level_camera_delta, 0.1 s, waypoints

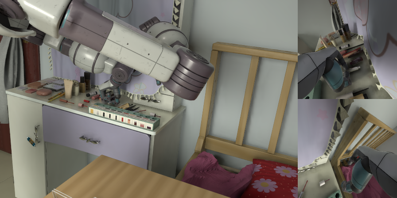R 115 361 1285, -6 100 1, 97 6 24, 44, tips 19 14 150, 21 102 151, 9 54 93. L -154 551 1470, 13 97 20, 87 -2 -49, 0, tips 24 -44 133, 27 -70 135, 9 -55 81. Base. Camera 551, 3 33 94, 100 -8 0

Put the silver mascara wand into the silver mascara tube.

R494502498500499500501t500500500i500500500m500499500 L490470500500500500500t501489496i502510495m500499498 B500499500
